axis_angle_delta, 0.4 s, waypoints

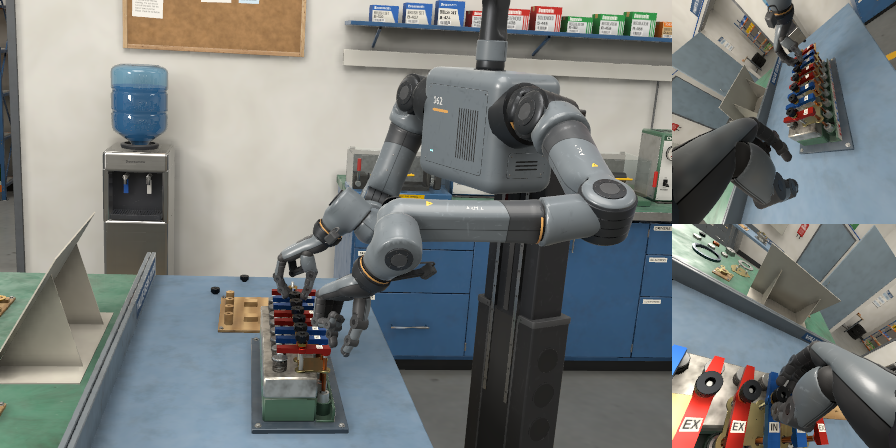R 451 -77 178, -1 -1 -100, 71 -71 0, 22, tips 15 27 123, 25 66 125, 6 66 124, -13 42 56. L 539 301 216, 17 4 -98, -25 97 0, 13, tips 16 -26 123, 25 -67 125, 6 -43 74, -13 -40 67. Base. Camera 1129 1417 719, -44 -87 -23, -89 45 5

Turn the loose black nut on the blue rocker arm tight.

right position: -0.2 -0.2 0.0; rotation: 0.02 0.00 1.00 38.9; gripper: 2.4; thumb: 0.0 -0.1 0.0; index: 0.0 0.0 0.0; middle: 0.0 0.0 0.0; ring: 0.0 0.0 0.2
left position: 0.0 -0.1 0.1; rotation: 0.89 -0.45 -0.04 0.1; gripper: 1.3; thumb: 0.0 0.0 0.0; index: 0.0 0.0 0.0; middle: 0.0 0.0 0.0; ring: 0.0 0.0 0.0
base: 0.0 0.0 0.0
